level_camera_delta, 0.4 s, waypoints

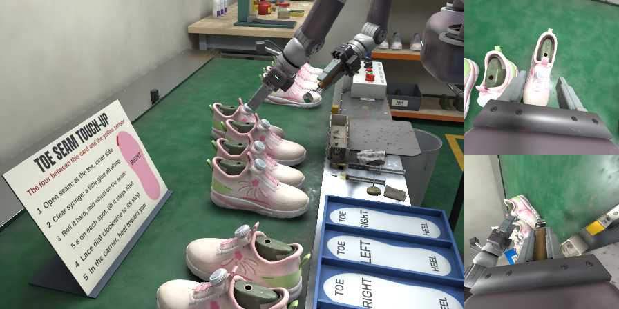R 289 384 1242, -72 60 -36, 54 80 27, 22. L 67 395 1097, -58 80 16, 28 1 96, 62. Base. Camera 512, 0 46 89, 100 0 0

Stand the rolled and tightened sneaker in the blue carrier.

R500500500500500500491 L487522503492504475522 B500500500
